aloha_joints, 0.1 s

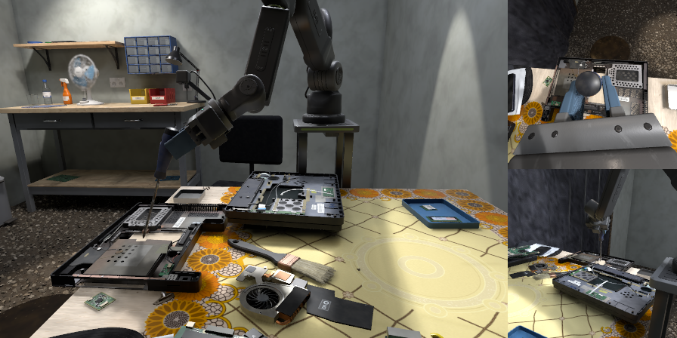R joints -62 42 111 -113 41 150, 339 441 913, 80 21 -56, 26 -97 0, 30. Camera 124 1058 1032, 9 -96 -25, -100 -9 -2
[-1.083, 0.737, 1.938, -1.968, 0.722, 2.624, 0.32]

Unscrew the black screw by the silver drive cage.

[-1.081, 0.737, 1.931, -1.948, 0.704, 2.602, 0.29]
